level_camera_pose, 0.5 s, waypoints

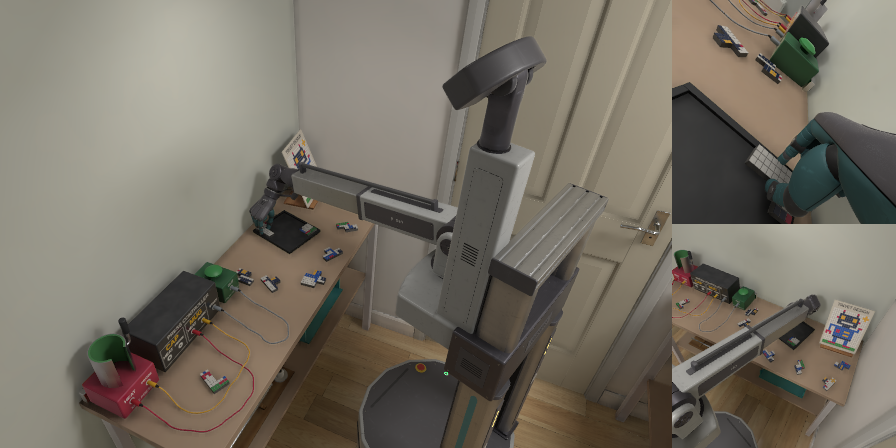R -272 1198 1486, -5 100 3, -63 -1 -78, 5, tips 17 28 122, 16 63 122, 7 32 70, -8 29 64, -17 31 56. Base. Camera 1227, 0 62 79, 100 -1 0
R432799622495600503437499422005t500500500i500500500m500500500r500500500l500500500 B500500500

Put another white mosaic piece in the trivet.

R432799622495600503437499422012t500493500i500506500m500500501r500500501l500500501
